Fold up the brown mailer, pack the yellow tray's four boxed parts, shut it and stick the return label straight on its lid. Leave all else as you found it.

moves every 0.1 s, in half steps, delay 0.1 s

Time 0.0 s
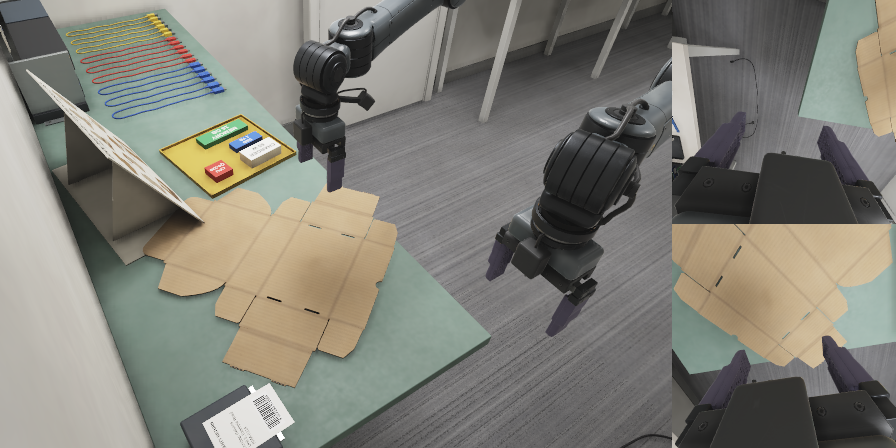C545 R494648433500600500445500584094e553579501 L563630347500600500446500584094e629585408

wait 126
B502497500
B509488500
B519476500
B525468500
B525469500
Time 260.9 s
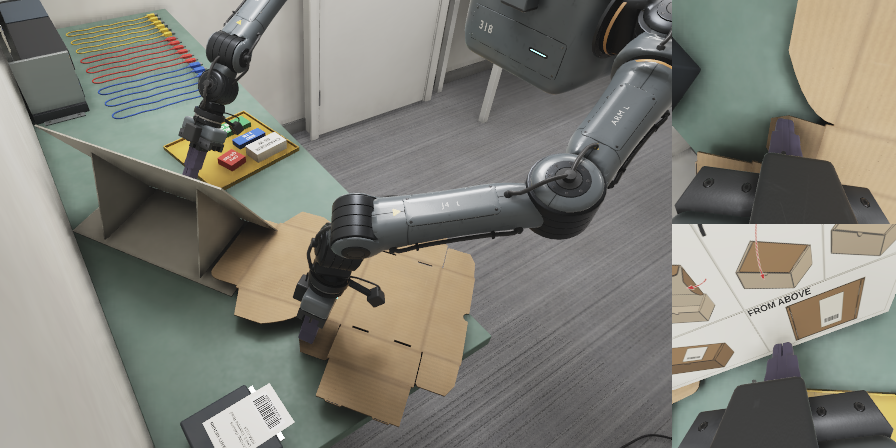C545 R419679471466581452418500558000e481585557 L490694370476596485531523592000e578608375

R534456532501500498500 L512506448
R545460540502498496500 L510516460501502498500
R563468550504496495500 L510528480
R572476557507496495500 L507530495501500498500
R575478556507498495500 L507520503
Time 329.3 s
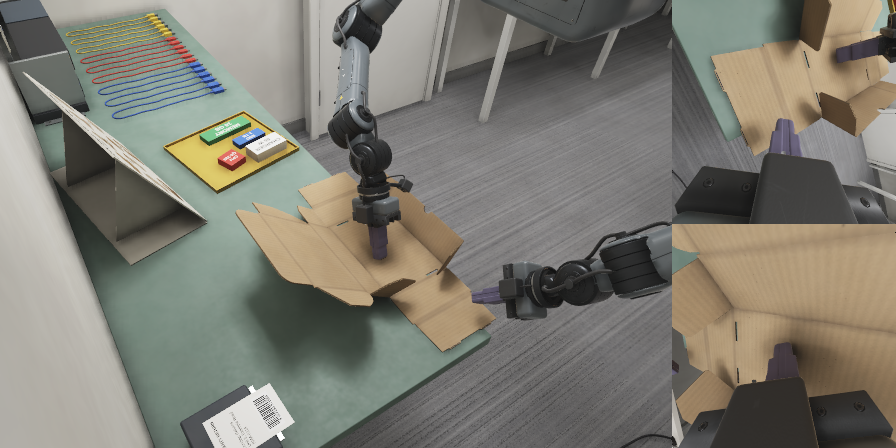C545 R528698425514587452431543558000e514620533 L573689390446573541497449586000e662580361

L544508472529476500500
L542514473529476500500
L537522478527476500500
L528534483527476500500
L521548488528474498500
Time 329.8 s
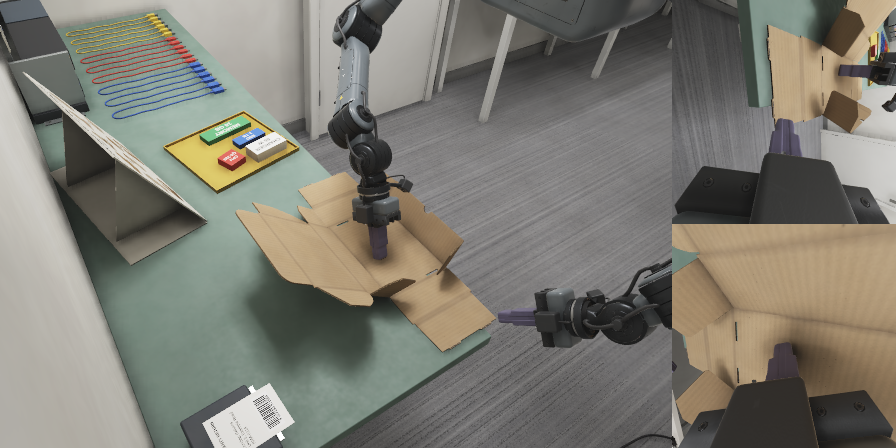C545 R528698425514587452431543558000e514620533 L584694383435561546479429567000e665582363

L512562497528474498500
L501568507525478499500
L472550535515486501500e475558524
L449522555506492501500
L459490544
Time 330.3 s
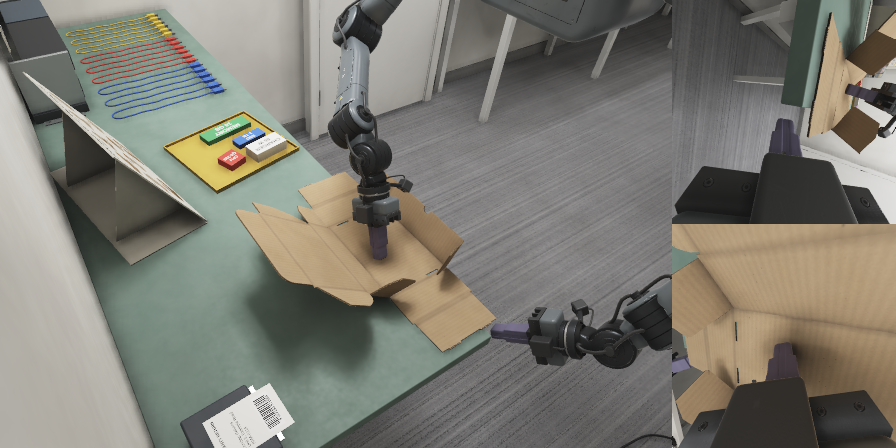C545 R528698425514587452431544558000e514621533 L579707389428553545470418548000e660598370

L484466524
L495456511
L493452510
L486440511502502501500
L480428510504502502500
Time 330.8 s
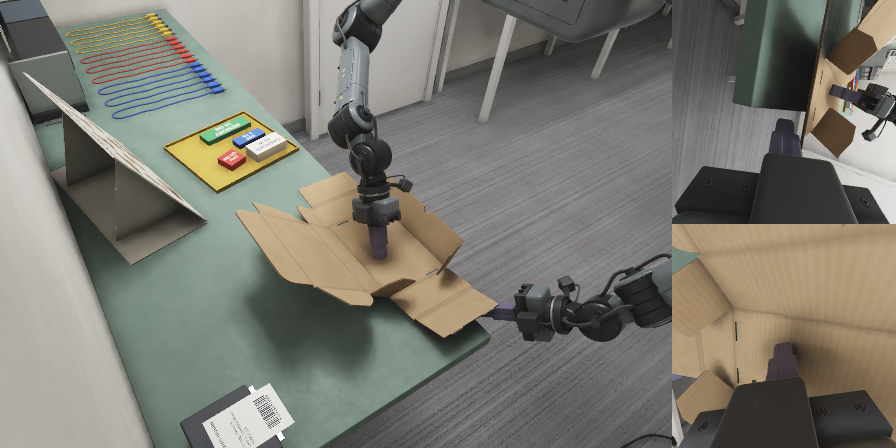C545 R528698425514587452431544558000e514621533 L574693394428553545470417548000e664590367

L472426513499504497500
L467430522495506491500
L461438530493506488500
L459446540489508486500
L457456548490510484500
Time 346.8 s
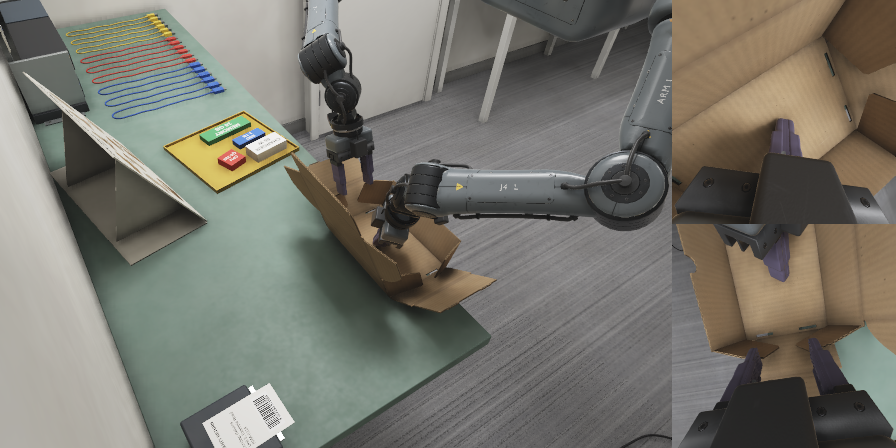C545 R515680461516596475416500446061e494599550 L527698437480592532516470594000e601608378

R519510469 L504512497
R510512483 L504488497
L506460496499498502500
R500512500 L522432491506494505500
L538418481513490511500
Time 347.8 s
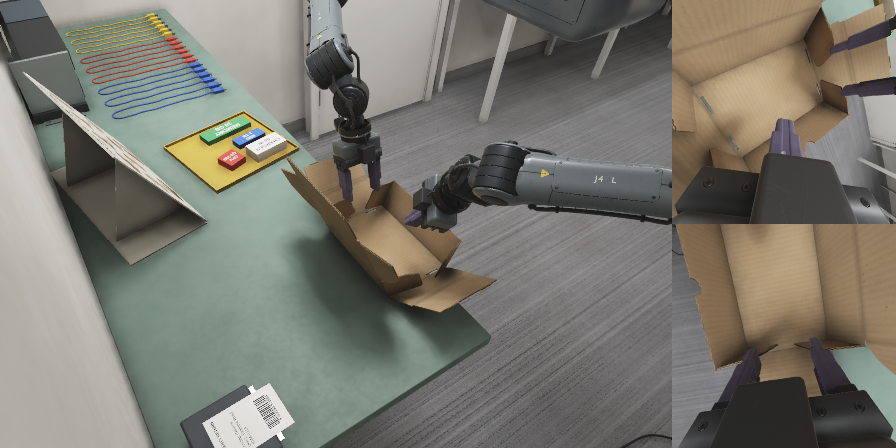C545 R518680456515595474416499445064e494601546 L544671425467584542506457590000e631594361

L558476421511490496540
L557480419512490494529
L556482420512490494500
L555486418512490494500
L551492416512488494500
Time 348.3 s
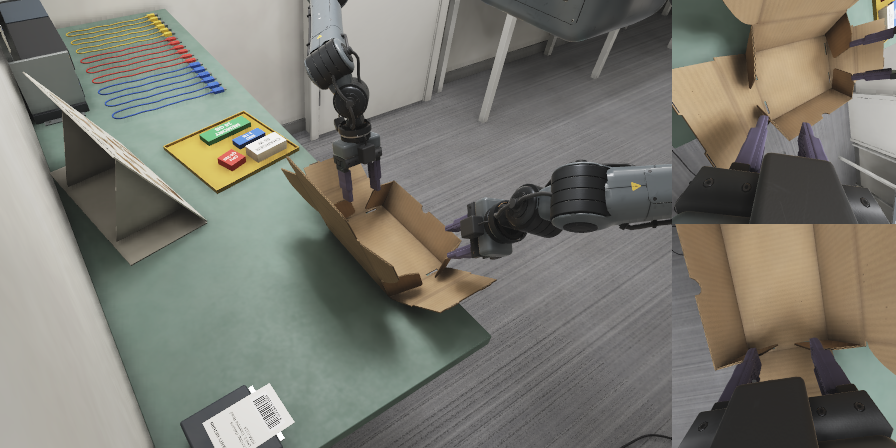C545 R518680456515595474416499445064e494601546 L560665403466581548495448585041e651579357

L547506416512488494500
L543516414512488493500
L542524413512488493500
L536532415512488493500
L525552430515484492500
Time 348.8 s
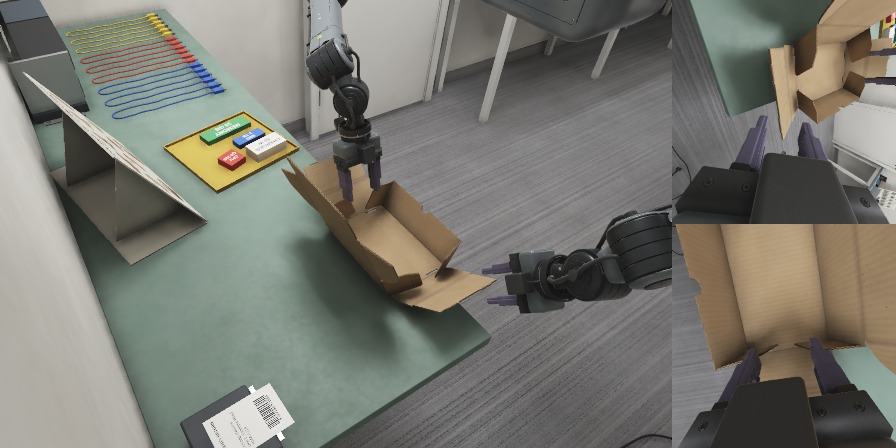C545 R518680456515595474416499445064e494601546 L573671377464576554480438576041e658573357

L513572451518480491500
L499588479519480489500e454554507
L482590505519480489500
L465566536513484491500
L462538557507490495500
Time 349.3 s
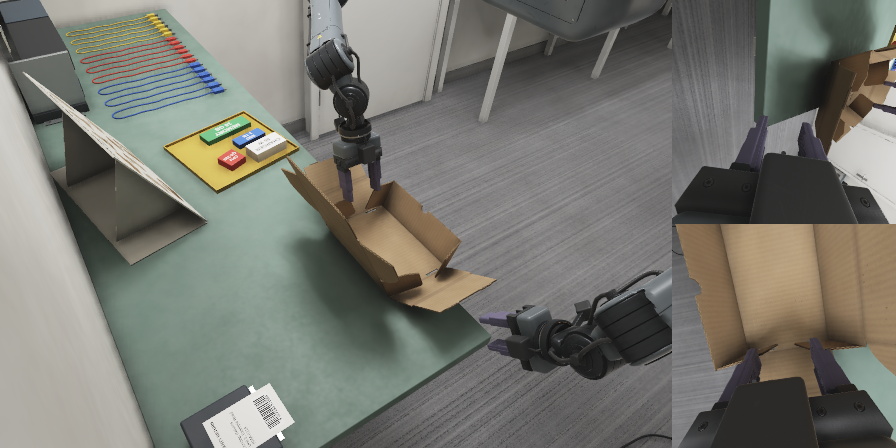C545 R518680456516595474416499445064e494601546 L570691376462570560464429560041e647588360

L473514538
L492504512
hold
hold
hold
L488474521500500500525
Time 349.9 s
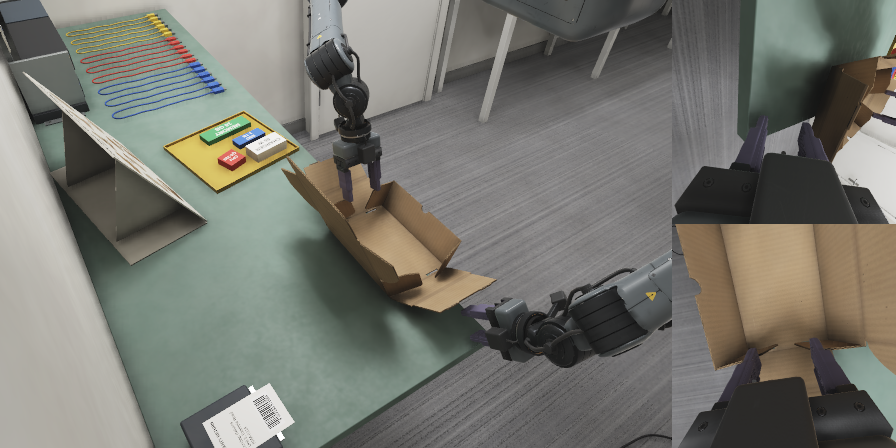C545 R518680456515595474416499445064e494601546 L567693381461570559462429559041e645590361

L476450542
L470442548
R499510502501500498480 L471446551
L468458553
R498512504503500499462 L466470557
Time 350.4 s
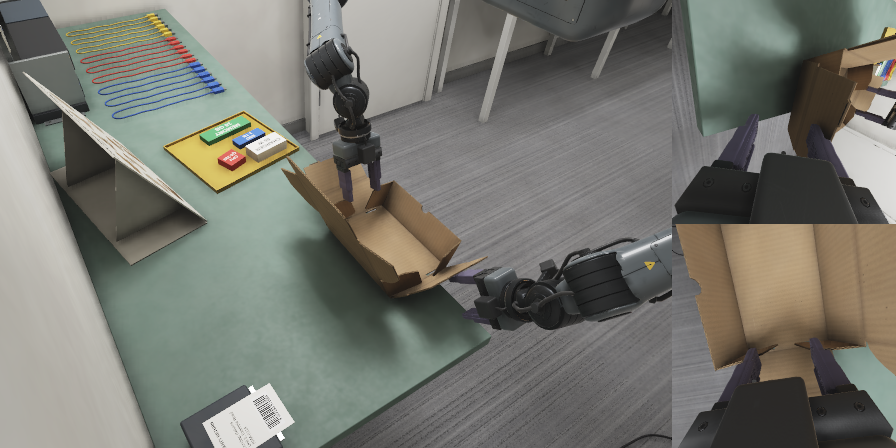C545 R518680456516595474416499445064e494601546 L560680392461571559462429559066e648587360

R498516504 L463476558
R498522504502500501460 L465482554e480510499
R499522502502500501462 L479490534
R500522500
R500516500
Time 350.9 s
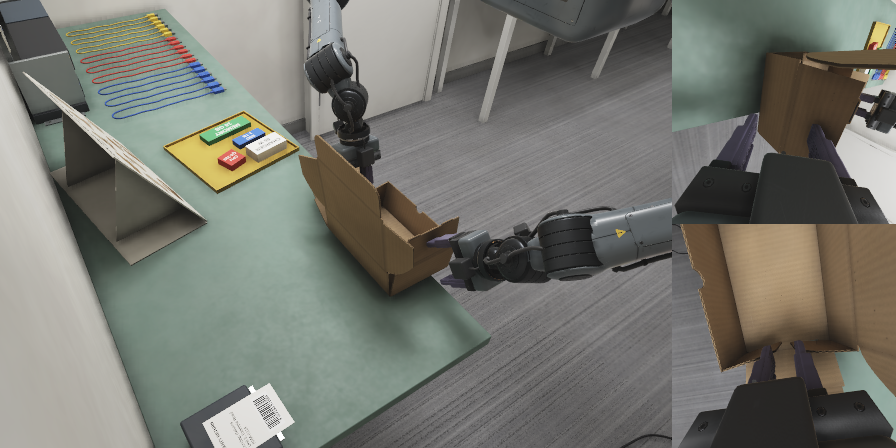C545 R517683457516596475416499445013e495602546 L552675404461570559462429559066e645589360

R497510505 L498502504
R497510507 L488506521
L478512536499500497500
L475518539494500495500
L476524535486500491500
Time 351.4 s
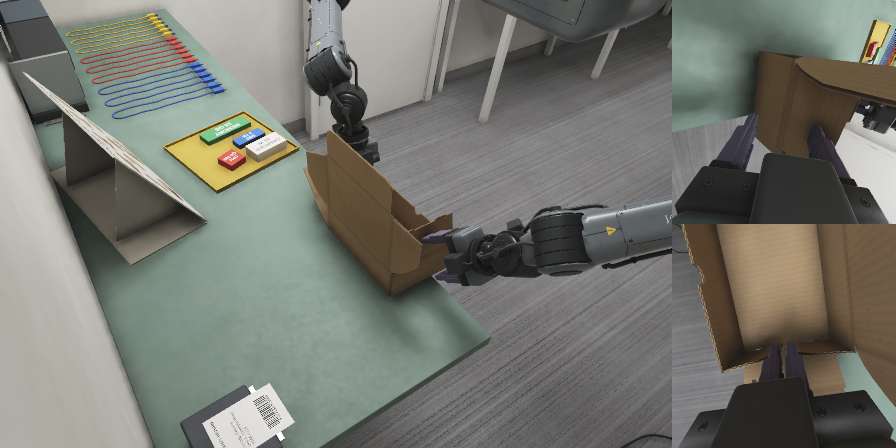C545 R517684457516596475416499445009e495602546 L549677409462572559461430560066e641593361

L483526530479500488500
L488526521472498484500
L490520515468496487500
R501508503 L489514513467492495500
L493512510467490500500
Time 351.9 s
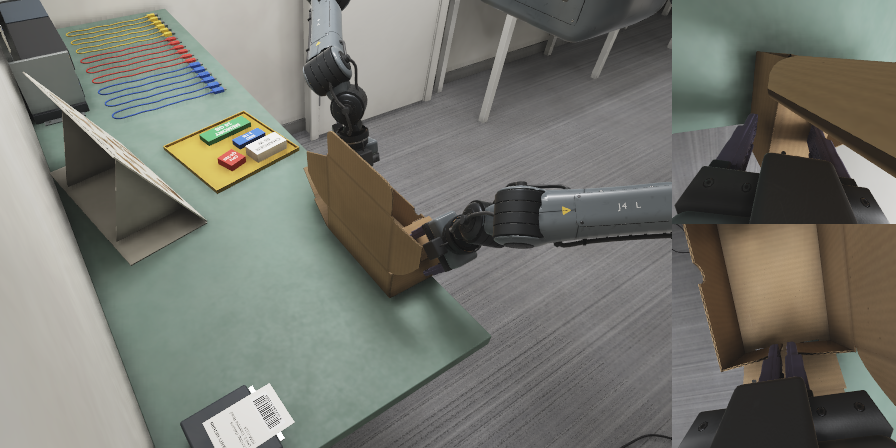C545 R517684457516596475416499445009e495602546 L545682414469587539453450573066e632598363

L494510508468492502500
L493510505468492502500
L495512502468492502500
L496512500468494502500e473516514
L495512497467494504490e473514514
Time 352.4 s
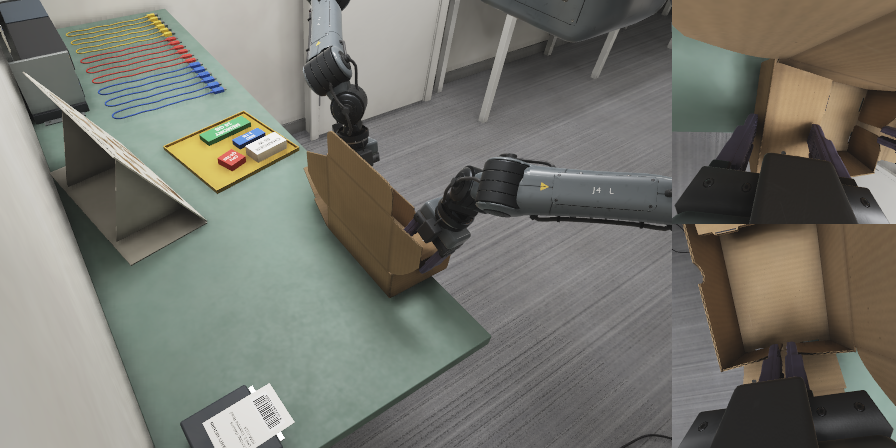C545 R517684457516596475416499445009e495602546 L543685416466594509448473581066e627602366

L493522492466494506500
L493532488465496508482
L494530484465498508500
L497524483470498508460
L500518482480498508500
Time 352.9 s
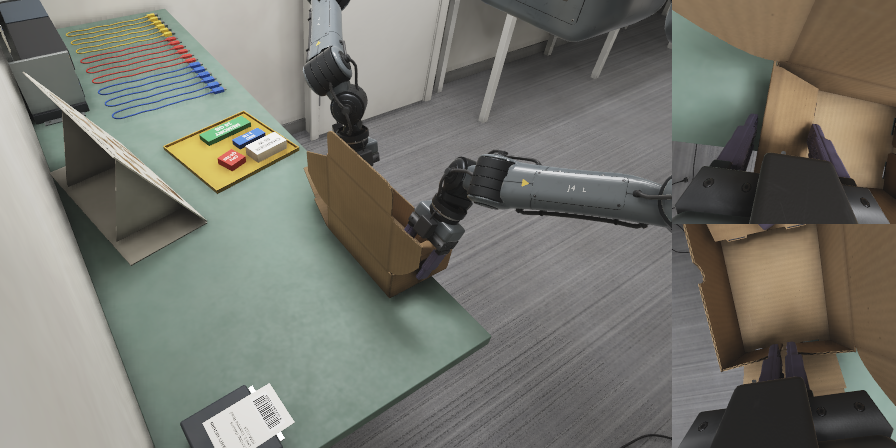C545 R517684457516596475416499445009e495602546 L541691413461589478445496584052e621605370

L502512487491500509490
L503508488497500505490
L508508484497500501490
L509508482498500499490
L506506487498500499467
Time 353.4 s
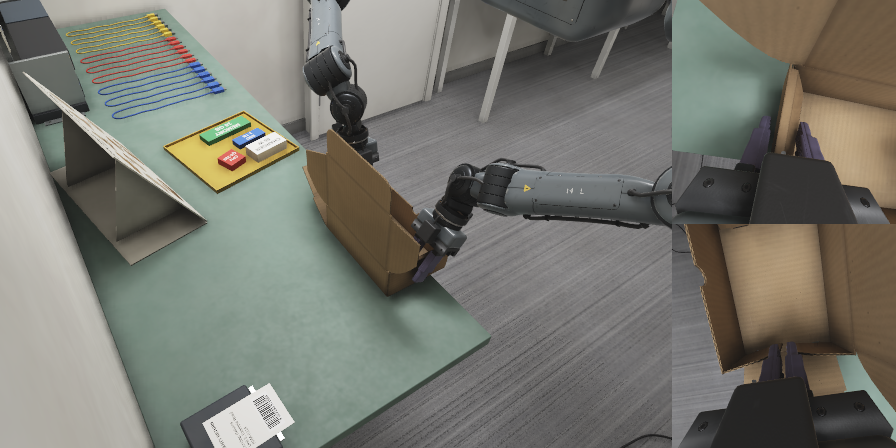C545 R517684457516596475416499445009e495602546 L541693410456586473446498584026e620602367

hold
hold
L505506494495498496500
L504510495495498496491
L504524495
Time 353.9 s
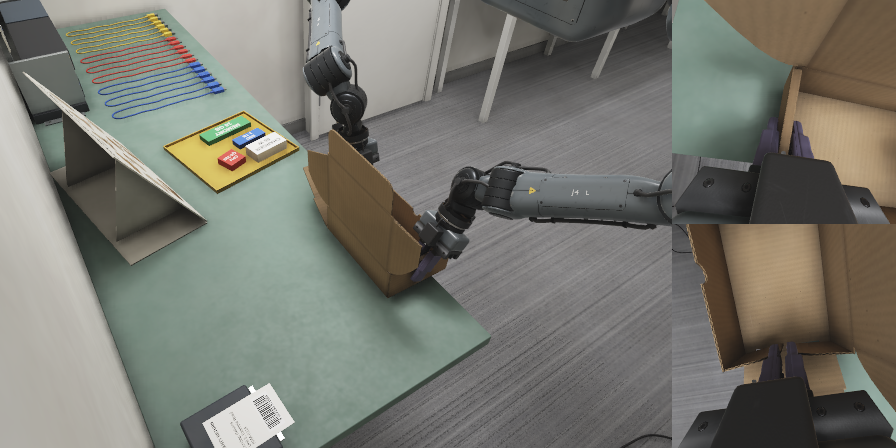C545 R517684457516596475416499445010e495602546 L542693409455585474446497584016e621601366

L504538495
L504550495
L504556495495498496491
L505550498497500496491
L507544499499500497491e480508508
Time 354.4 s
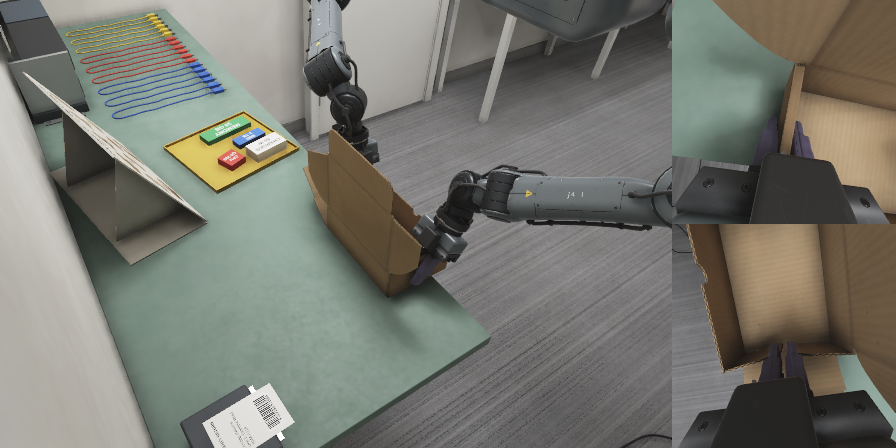C545 R517684457516596475416499445009e495602546 L541696408456585473445498584017e619602367

L507544499e480508508
L507540499
R502502505 L502502505500500500500
hold
hold
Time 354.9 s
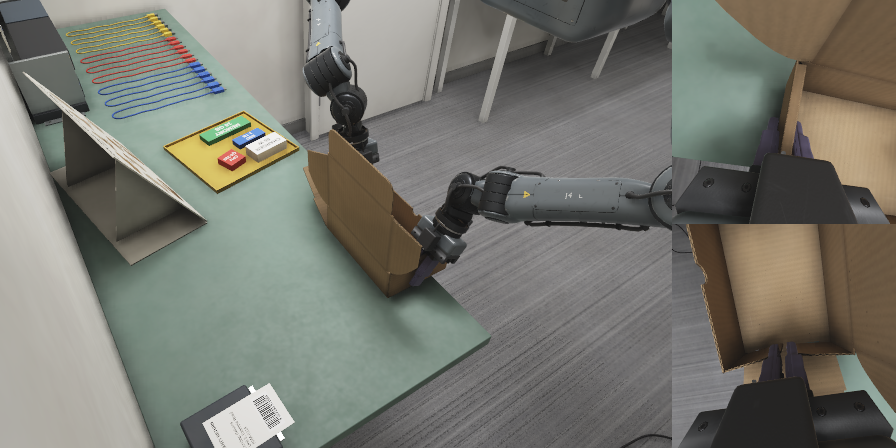C545 R517684457516596475416499445010e495602546 L542696409456586473445498583016e619603367

hold
hold
L498500504500500500510
L500492500498502499500
L501484498496502500500
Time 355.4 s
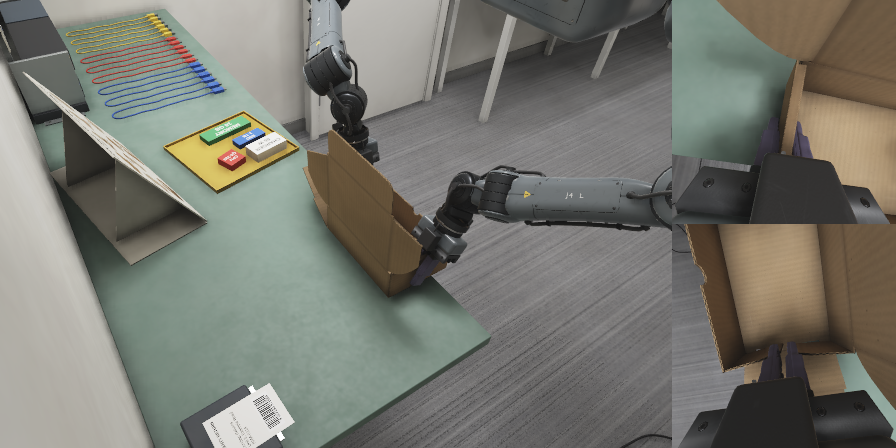C545 R517684457515596475416499445010e495602546 L542695409456586473446499584026e620602367

L502488496
hold
L503500499500500500490
L501500498500500500474
hold
hold
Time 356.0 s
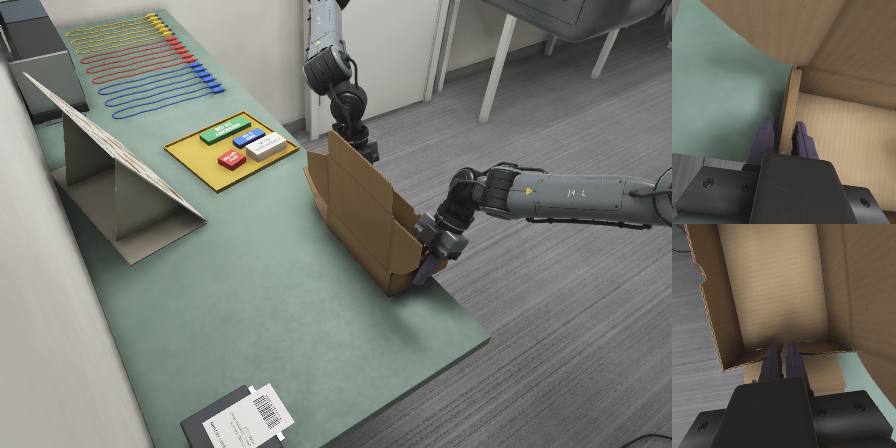C545 R517684457515596475416499445010e495602546 L542694408456585472446499584021e620601367

L503502499
hold
L502502501
R502504501 L502504501498500499496
L501518503
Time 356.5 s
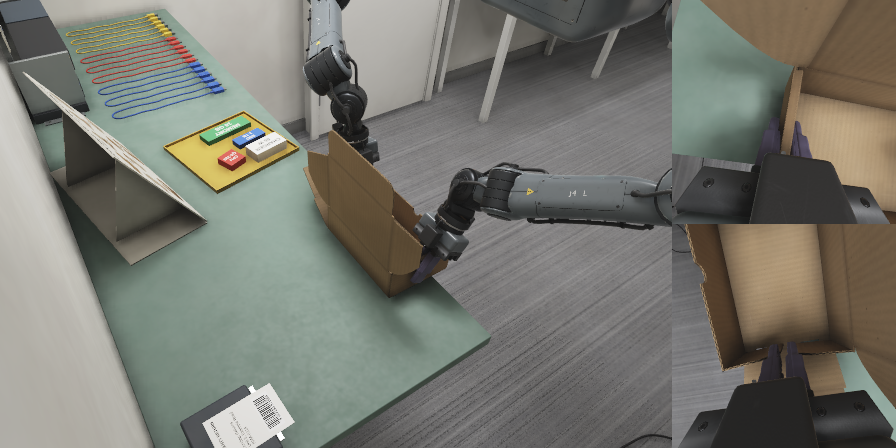C545 R517684457516596475416499445010e495602546 L542694408456585472446499584013e620601366

L501534503
L501544503500500500506e480508510
L501538503e481508511
L501538503e482510509
L499538502e482510509
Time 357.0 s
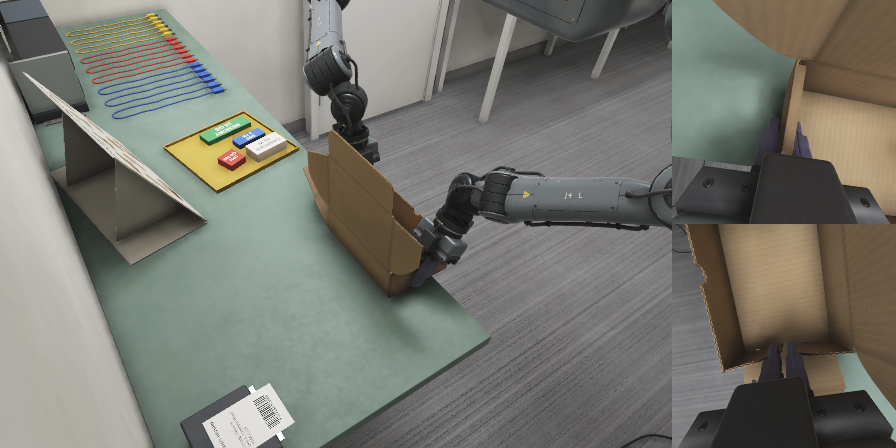C545 R517684457516596475416499445010e495602546 L542697408458587473446500584014e619602368

L499538502e480508508
L499534502496498505490e479504507
L499522502e483500503
R500504504500500500500 L497510501e487496500
L497506501e487496500
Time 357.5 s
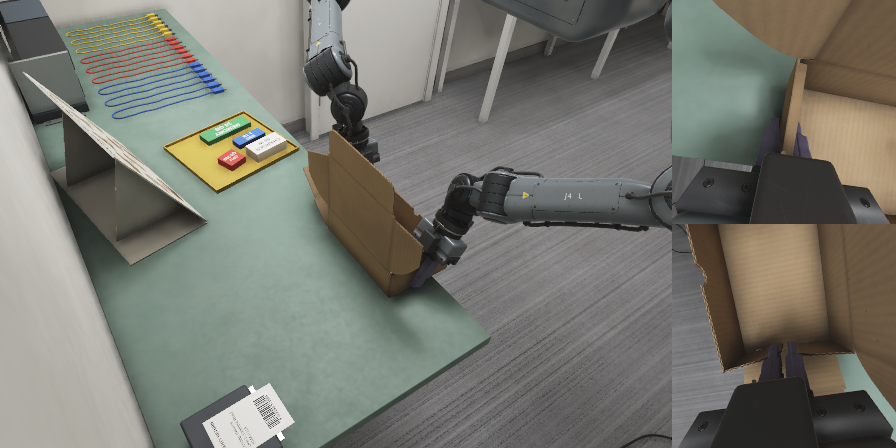C545 R517684457516596475416499445010e495602546 L542697408458587473446500584013e619603368

Le485496499
hold
hold
R502466514502506496531
R500432527502512492500
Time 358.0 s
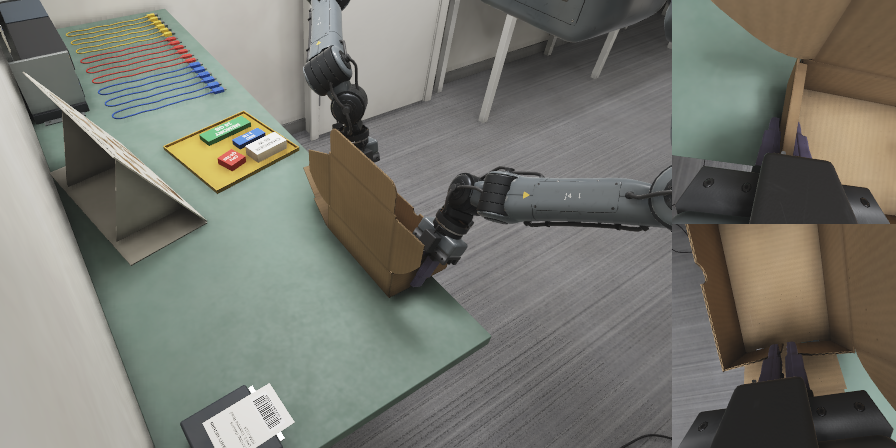C545 R517681458516595475415500447011e495601548 L542697408457586473446500584013e619602367

R491436538502520487500
R485458546502528481500 L497508501499500502500
R484470552501530479500
R484472552501530479500
R482474551503530479500
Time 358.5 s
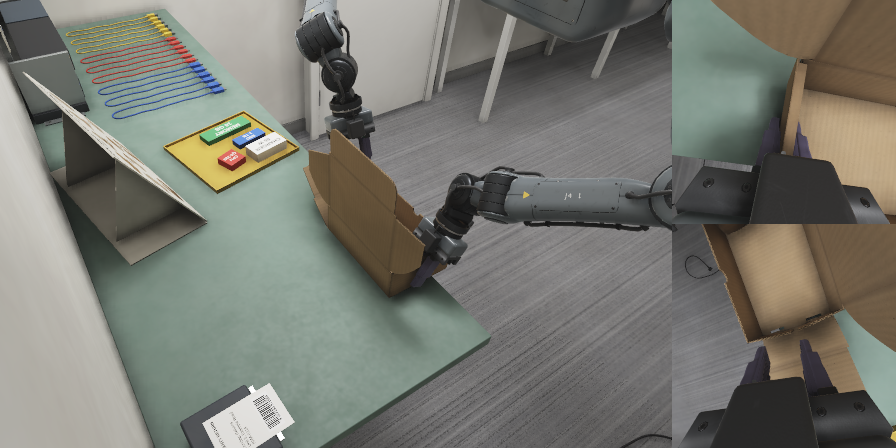C545 R514670469524593472407514466041e494594563 L542697408458586473446500584013e619602367

R480478550502528481500
R477484553502528481500
R472492553503530479500
R465502554501530479500
R461510554501530480500
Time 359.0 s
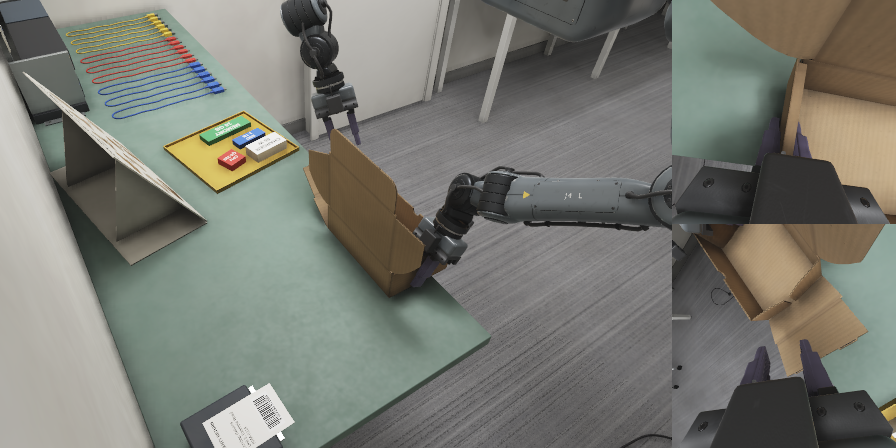C545 R507665484533588466406533494041e497587579 L542697408458586473446500584013e619602367

R455518556502530481500
R453522555502530481500
R456524550503530479500
R464528543503528479500
R471532528502528481500
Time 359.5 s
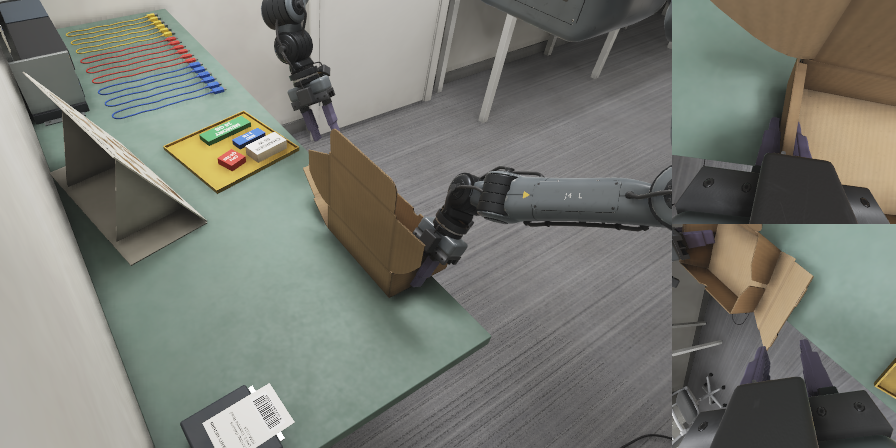C545 R495670498538582458416550521041e501583587 L542697408458586473446500584013e619602367

R481536517502530481500
R488540506502530481500
R494542499502530481500e503516493
R499544493502530481500e505522489
R500544491502530481500
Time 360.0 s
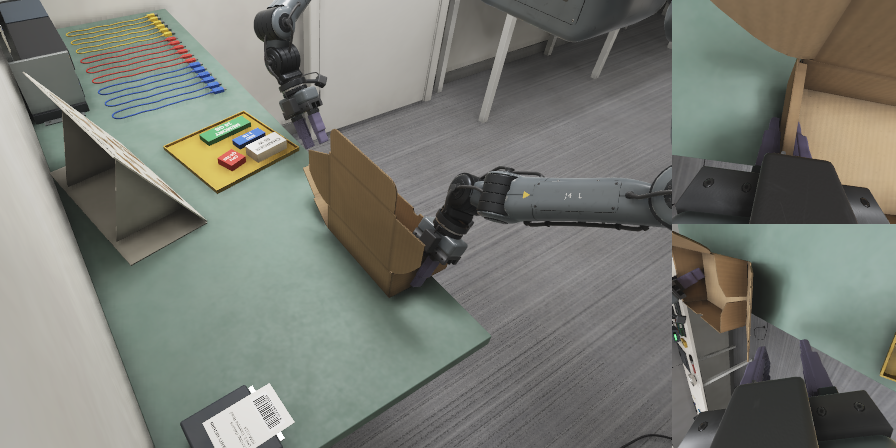C545 R491682500540575448439564546041e503588585 L542697408458586473446500584013e619602367

R503544490502530481500
R503542484502528481500
R516530461502522486500
R532514442500514491525
R536484444500508496500
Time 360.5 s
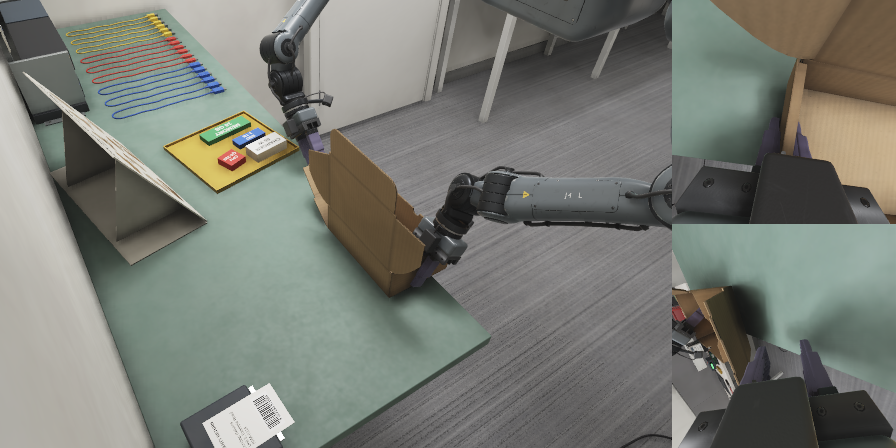C545 R495691491538570440461571559041e506597581 L542697408458586473446500584013e619602367

R531454450
R526442455
R530444452
R533456449
R535470446
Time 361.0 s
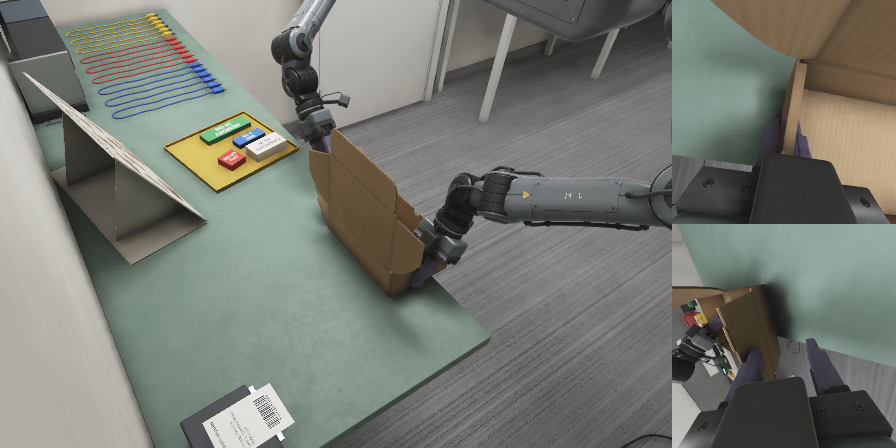C545 R503679479538571440462571559065e506597581 L542697408458586473446500584013e619602367

R536478444
R537482442e492516472
R531492449e492518470
R528506456502500501500
R525518461506500505500
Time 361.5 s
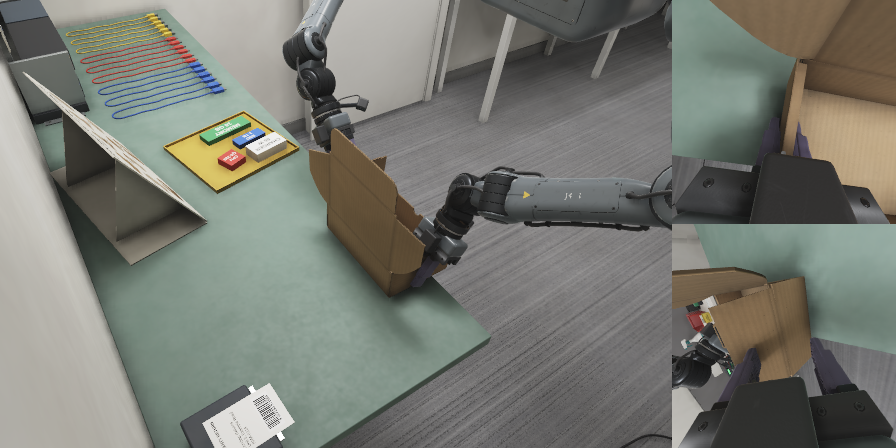C545 R513675463538571440462570560065e505603573 L542697408458586473446500584013e619602367

R521526466512500508500
R517528475521500512500
R510526483527500517500
R508520488525504523500
R505514489518508527500
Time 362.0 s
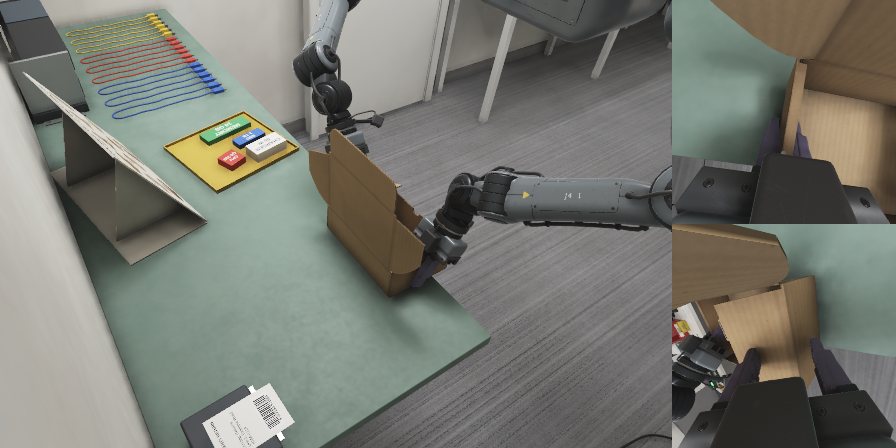C545 R517681456528584453455555570065e504608561 L542697408458587473446500584013e619603367

R505510489515508529500
R504510491514508531500
R501510494512508530500
R498512495512506530500
R495512496512506530500
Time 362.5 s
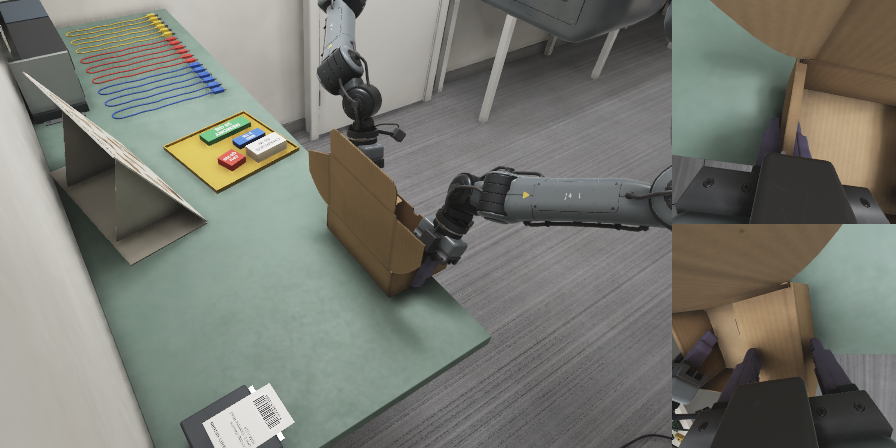C545 R518684454497593464448529580066e505612554 L542697408458586473446500584013e619603367

R494512495511506532490
R490522497510506534500e502506472
R484530501508504535482e493496477
R482530505506504534500e485490475
R487528500504502529490e478484467
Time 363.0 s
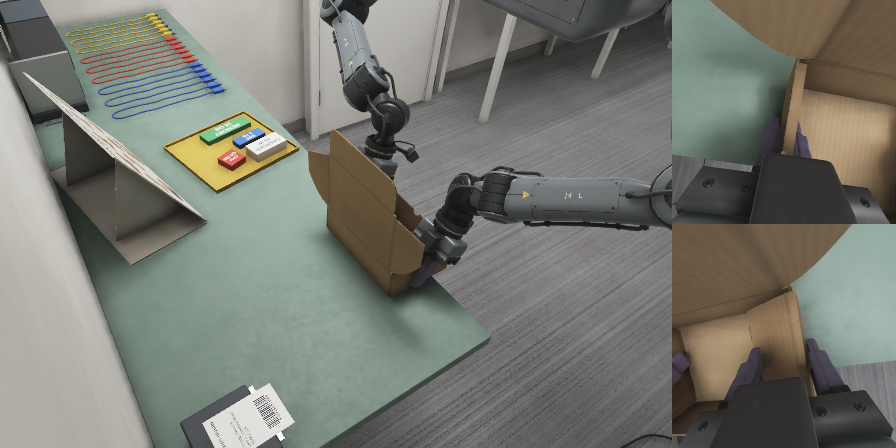C545 R515689453469591472446508584048e505613546 L542697408458587473445500584013e619603368

R485520504501500521490
R487514505497500512490
R486510511496500505473
R489506513497500501468
R491506514
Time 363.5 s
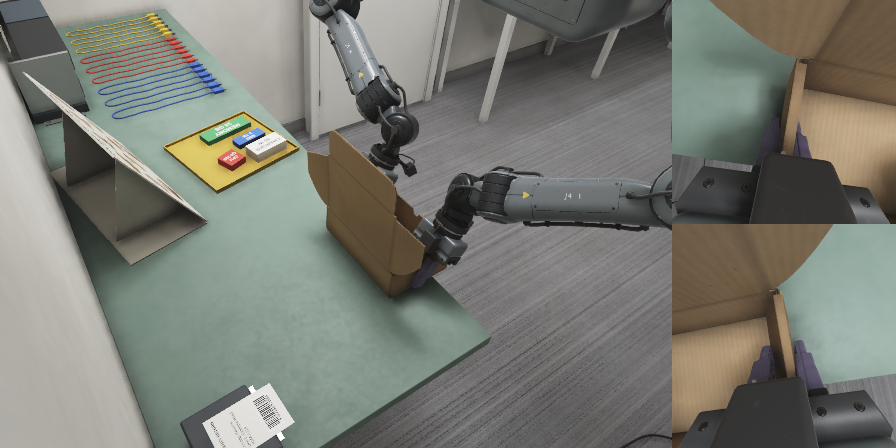C545 R512692455457585470446503584023e499606544 L543697408458587473445500584013e619603368

hold
hold
R494510508507502503490
R494524508
R494540508
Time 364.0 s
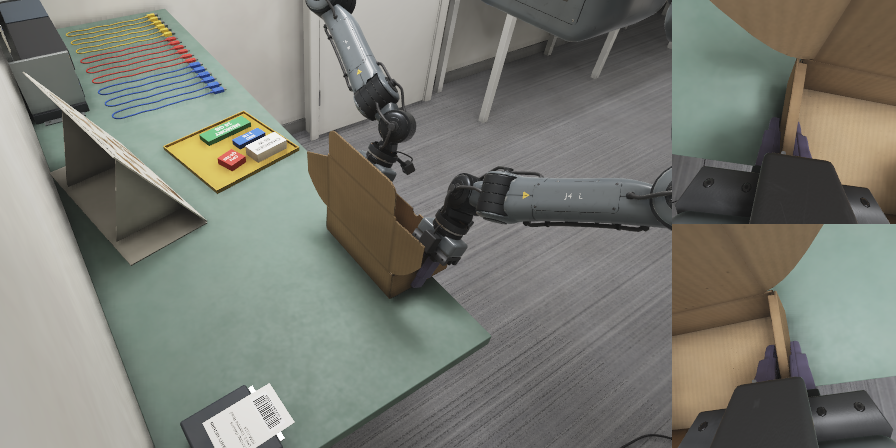C545 R512692455458585469446504584017e498605544 L543697408459587473445500584013e620603368

R494550508
R493554510
R496550509
R498542508
hold
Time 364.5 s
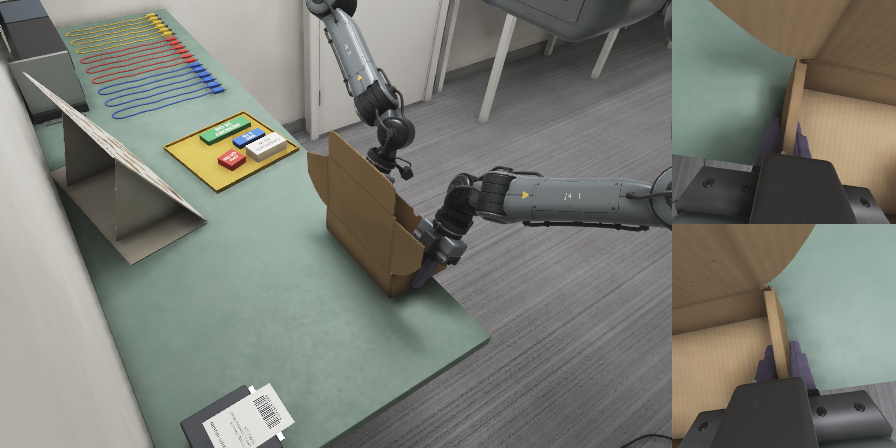C545 R511696455457585470446502584017e499607542 L542697408459587473445500584013e620603368

R497536510
R497522510
R497510510
R497508510
hold
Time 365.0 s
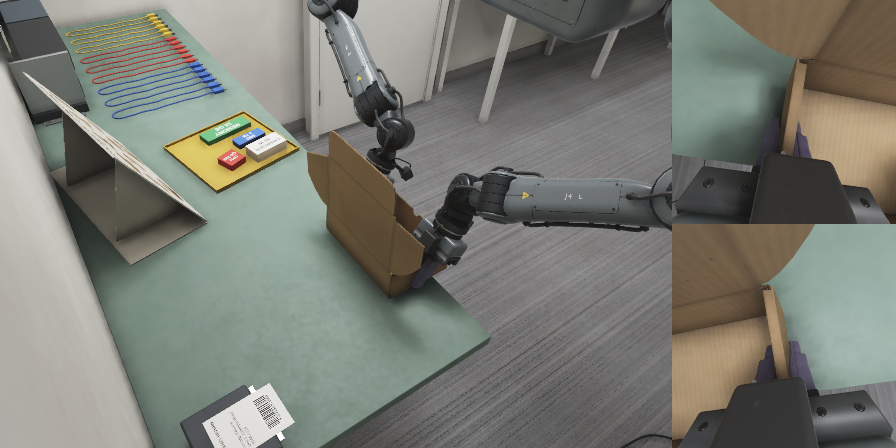C545 R511696455457585471446502584017e499607543 L543697408458587473445500584013e619603368

R498508508
hold
R498504508 L496508505
R498492508e498496499
R497480507e497496505
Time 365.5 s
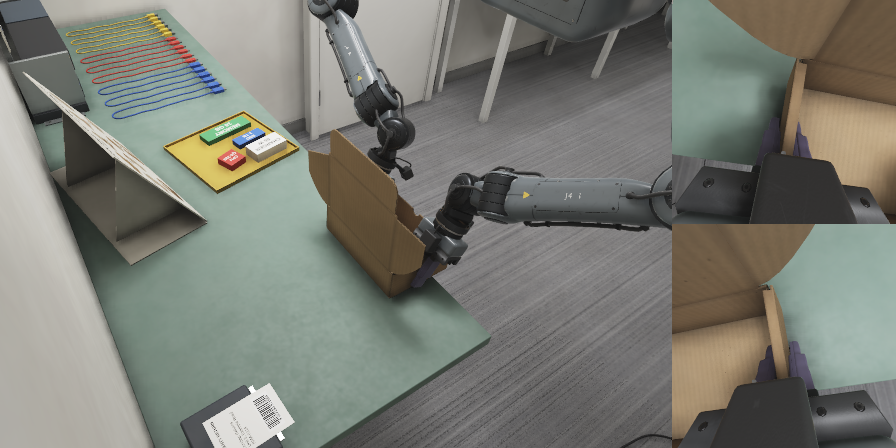C545 R511695456456585472447501585016e499607543 L542697408457586473446500584013e619602367

R498480504e499498506
hold
hold
R501498498498500499490
hold
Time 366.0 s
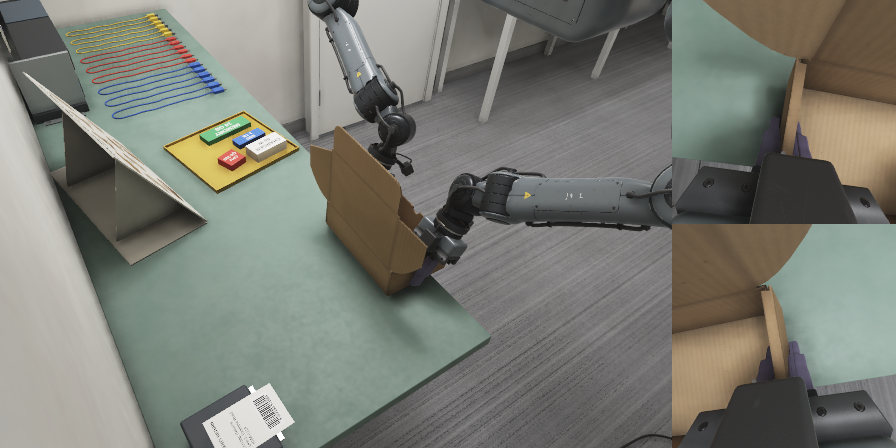C545 R511693456456586473446499584015e499607544 L542697409456586474446497584013e619602367

hold
hold
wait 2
R501500498496500498506
R501514498
R501526498
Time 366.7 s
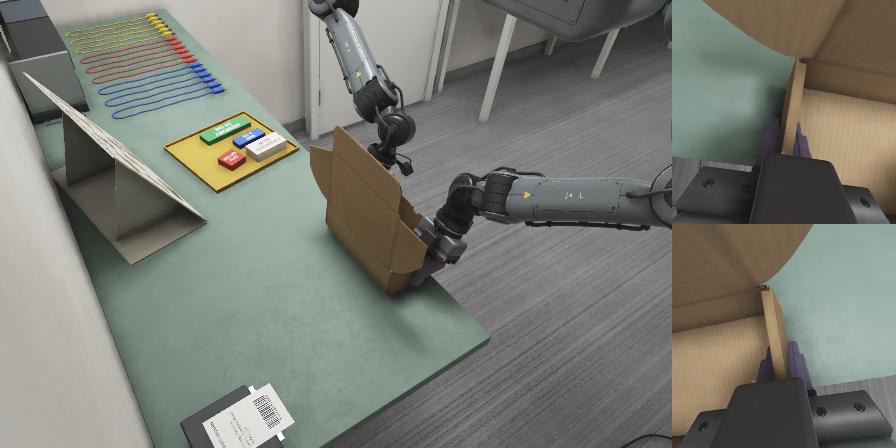C545 R510694456456586473446499584014e499607543 L542697409456586474446498584013e619602367

R503530499
R503530499
R504532500
R504534500
hold
